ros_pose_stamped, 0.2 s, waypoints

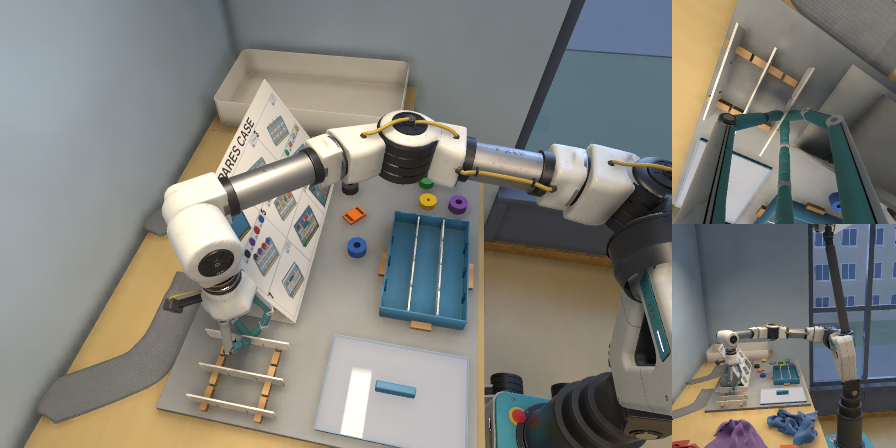R 706 35 69, 0 0 -100, -2 -100 0, 0, tips 0 -8 199, 5 3 199, -4 3 199. Base. Camera 464 324 816, 14 -60 -79, -98 -18 -3
pose: {position: {x: 0.7058, y: 0.0352, z: 0.0689}, orientation: {x: -1.000, y: 0.010, z: -0.002, w: 0.001}}
gripper: {position: 0.0000}
thumb: {thumb_x: 0.0000, thumb_y: -0.0075, thumb_z: 0.1987}
index: {index_x: 0.0046, index_y: 0.0032, index_z: 0.1985}
middle: {middle_x: -0.0035, middle_y: 0.0032, middle_z: 0.1991}
base: {forward: 0.0000, left: 0.0000, turn_left: 0.000}

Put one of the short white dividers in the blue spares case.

pose: {position: {x: 0.6888, y: 0.0345, z: 0.0981}, orientation: {x: -1.000, y: 0.010, z: -0.001, w: 0.001}}
gripper: {position: 0.0168}
thumb: {thumb_x: 0.0000, thumb_y: 0.0087, thumb_z: 0.1925}
index: {index_x: -0.0142, index_y: -0.0086, index_z: 0.1891}
middle: {middle_x: 0.0164, middle_y: -0.0099, middle_z: 0.1887}
